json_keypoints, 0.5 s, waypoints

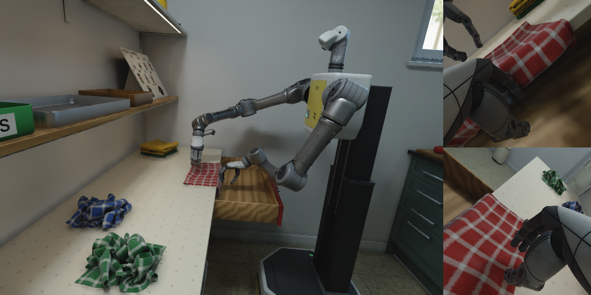R 676 -108 863, 4 4 -100, -4 100 4, 37, tips 14 24 134, 25 77 135, 6 78 135, -11 78 132. L 501 -140 758, 24 -2 -97, -97 11 -24, 38, tips 14 -24 134, 25 -78 136, 6 -79 135, -12 -78 131. Base. Camera 518 1193 1313, 2 -96 -26, -100 -4 7
{"right": {"points": [671.8, -112.5, 983.2, 677.3, -136.7, 862.3, 675.2, -79.3, 864.4], "thumb": [14.2, 24.1, 133.9], "index": [24.9, 77.4, 135.3], "middle": [6.2, 78.1, 135.3], "ring": [-11.3, 78.4, 131.5]}, "left": {"points": [472.5, -137.7, 875.0, 472.7, -137.4, 751.5, 528.8, -143.5, 765.3], "thumb": [14.2, -24.1, 134.2], "index": [25.2, -77.6, 135.7], "middle": [5.9, -79.2, 135.5], "ring": [-11.5, -78.4, 131.4]}, "base": [0.0, 0.0, 0.000]}

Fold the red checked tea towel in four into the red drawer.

{"right": {"points": [672.6, -112.6, 982.5, 678.0, -136.6, 861.6, 675.9, -79.5, 863.7], "thumb": [14.0, 23.9, 133.9], "middle": [6.2, 78.1, 135.2], "ring": [-11.3, 78.5, 131.5]}, "left": {"points": [473.8, -136.5, 868.2, 473.4, -137.2, 744.7, 529.4, -143.2, 758.2], "thumb": [13.7, -23.8, 134.7], "index": [25.2, -77.6, 135.8], "middle": [6.9, -79.0, 135.5], "ring": [-11.5, -78.4, 132.1]}}
